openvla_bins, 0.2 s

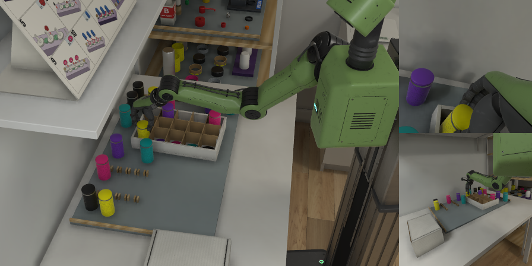R -204 -30 1837, -6 79 61, -80 -40 45, 37, tips 15 19 124, 24 72 126, 6 72 125, -10 43 55. Base. Camera 1293, 0 -75 -66

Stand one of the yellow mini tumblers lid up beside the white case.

128 128 128 128 128 128 60 127 122 130 128 131 129 128 131 129 128 128 128 128 128 128
